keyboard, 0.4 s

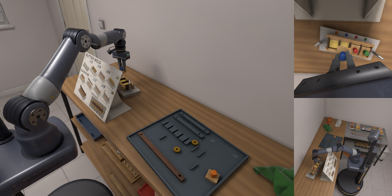R -172 490 1074, 0 100 0, -87 0 49, 20. Base. Camera 649, 0 57 82, 100 0 0

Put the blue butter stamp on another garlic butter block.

> a1 f30 w5 x10
